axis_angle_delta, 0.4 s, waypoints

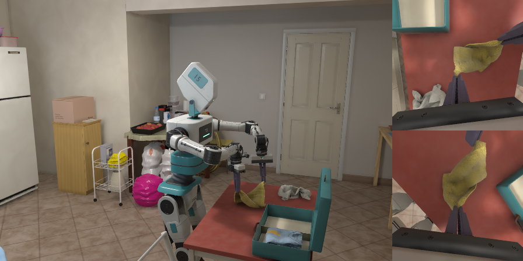R 382 -60 115, 8 0 -100, 74 -67 6, 4. L 506 72 148, 10 1 -99, -97 -23 -10, 3. Base. Camera 975 -1963 895, -41 89 -21, 91 42 0

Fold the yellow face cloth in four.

right position: 1.2 -0.1 3.6; rotation: -0.13 -0.39 0.91 9.3; gripper: 0.0
left position: -1.1 1.5 3.1; rotation: -0.16 -0.25 0.95 14.6; gripper: 0.0
base: 0.0 0.0 0.0
